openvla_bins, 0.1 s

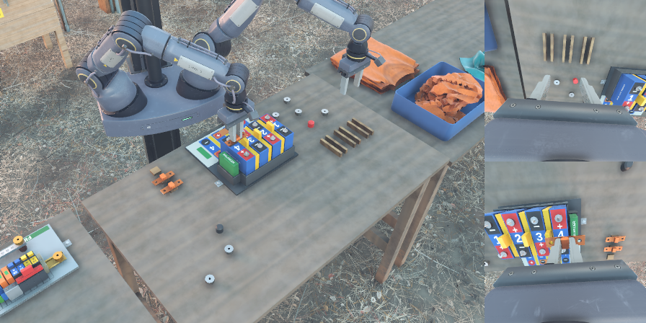R -20 -82 1504, -1 69 72, -76 46 -46, 15. L 371 -258 1629, 0 69 72, -77 46 -45, 59. Base. Camera 1213, 0 -69 -72

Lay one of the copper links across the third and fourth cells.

143 129 128 128 128 128 0 128 128 128 128 128 128 136 128 128 128
